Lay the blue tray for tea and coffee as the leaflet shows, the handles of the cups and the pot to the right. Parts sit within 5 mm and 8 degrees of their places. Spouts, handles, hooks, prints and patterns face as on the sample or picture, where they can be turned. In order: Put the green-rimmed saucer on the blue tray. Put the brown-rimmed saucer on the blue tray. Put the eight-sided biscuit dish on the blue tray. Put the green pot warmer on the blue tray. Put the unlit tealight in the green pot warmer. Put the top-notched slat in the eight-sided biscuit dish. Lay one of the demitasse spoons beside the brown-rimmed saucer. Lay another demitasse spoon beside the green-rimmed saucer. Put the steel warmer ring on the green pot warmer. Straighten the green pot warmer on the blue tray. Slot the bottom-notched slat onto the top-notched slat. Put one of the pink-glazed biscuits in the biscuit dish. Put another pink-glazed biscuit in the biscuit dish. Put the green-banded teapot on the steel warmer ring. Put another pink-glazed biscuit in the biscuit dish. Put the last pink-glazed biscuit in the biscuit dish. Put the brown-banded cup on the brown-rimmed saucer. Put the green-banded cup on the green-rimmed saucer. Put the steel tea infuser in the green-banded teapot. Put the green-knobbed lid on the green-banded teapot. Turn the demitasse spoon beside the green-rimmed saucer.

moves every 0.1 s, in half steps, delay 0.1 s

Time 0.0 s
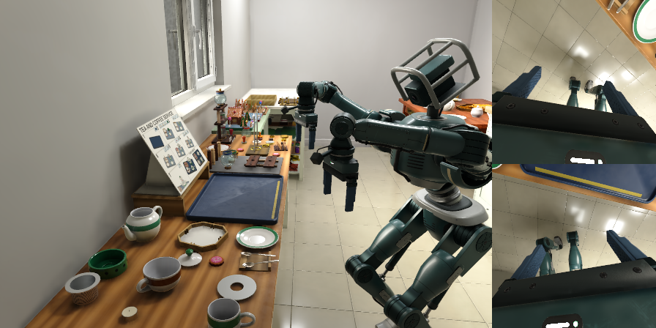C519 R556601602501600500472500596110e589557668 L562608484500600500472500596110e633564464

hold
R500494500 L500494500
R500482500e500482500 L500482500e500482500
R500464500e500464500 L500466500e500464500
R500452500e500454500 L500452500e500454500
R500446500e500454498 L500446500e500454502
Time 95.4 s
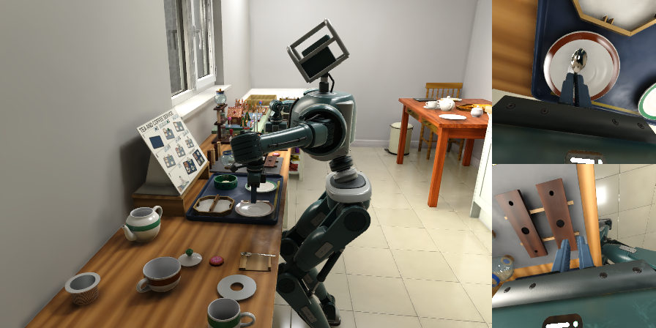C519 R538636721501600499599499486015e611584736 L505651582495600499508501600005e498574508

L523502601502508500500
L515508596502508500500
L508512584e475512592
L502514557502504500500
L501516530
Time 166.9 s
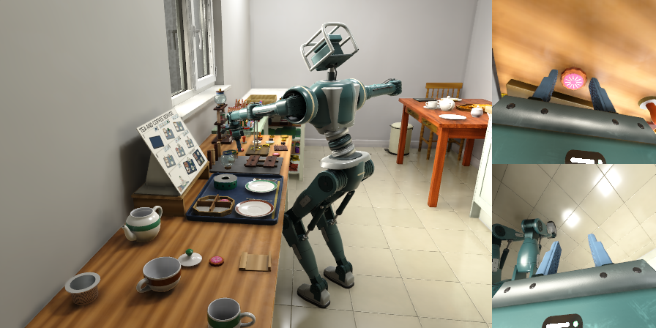C519 R648636819501600499569500573049e713569786 L487664801518598501498500600057e510592736

hold
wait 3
L502498502
hold
hold
hold
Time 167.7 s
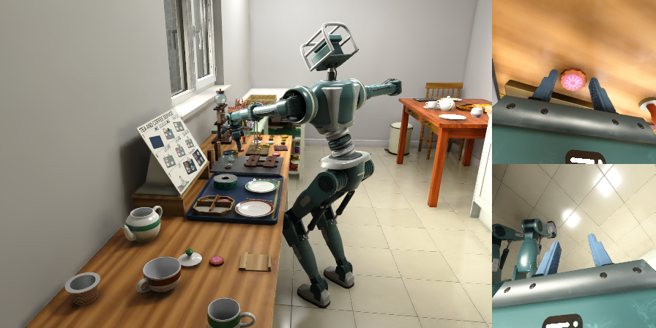C519 R648636819501600499569500573049e713569786 L487665801518598501498500600057e511592737

L500500500500500500491
hold
hold
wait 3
L500502500500500500497
hold
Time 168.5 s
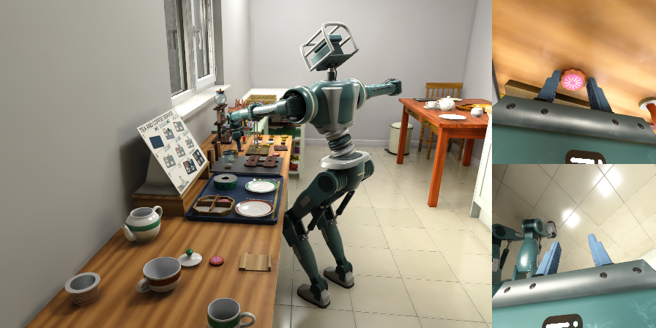C519 R648636819501600499569500573049e713569786 L487665801518598501498500600048e511592737

L500500500
hold
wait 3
L500478500
L500456500
L498436500
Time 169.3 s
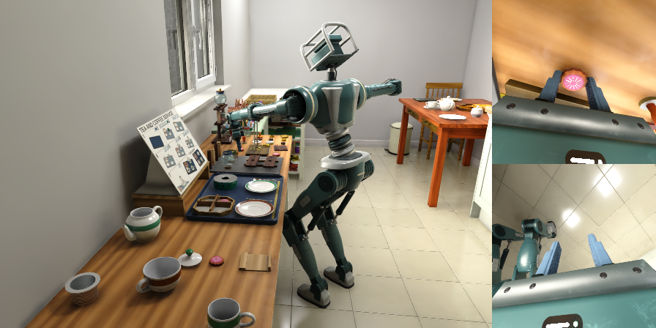C519 R648636819501600499569500573049e713569786 L487663802518598501498500600045e509591736

L500426500
L500414500
L500408498
L500404498
L500406498
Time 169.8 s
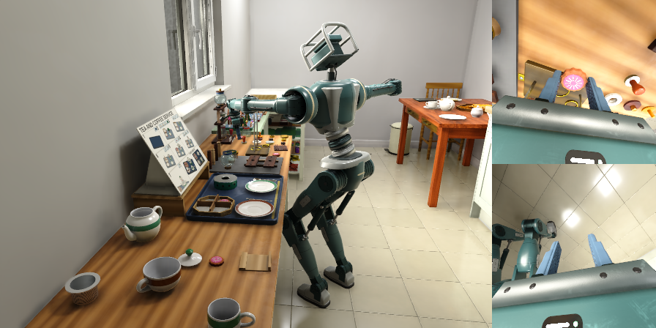C519 R648636819501600499569500573049e713569786 L487642801518598501498499600045e501580730

L502418500
L500438500
L500466500
hold
L500500500
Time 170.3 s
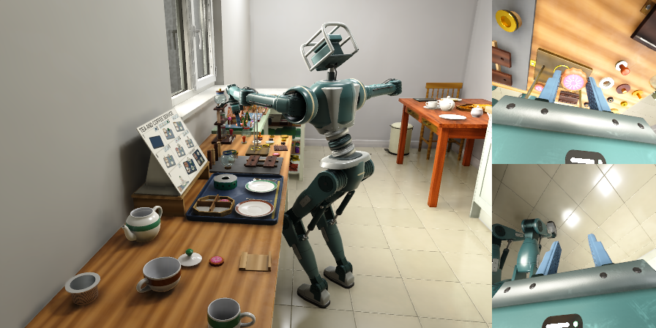C519 R648636819501600499569500573049e713569786 L487623801518598501498499600045e500570729

hold
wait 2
B499501499
B497503499
B496505500
B495506500
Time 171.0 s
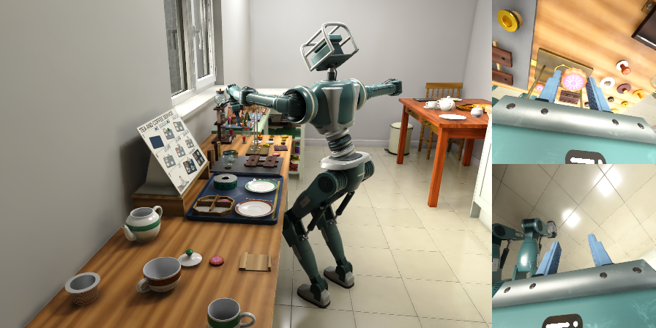C519 R648636818501600499569500573049e713569785 L487623800518598501499500600045e500570729

B495506500
B495506500
B494507500
B493508500
B493508500
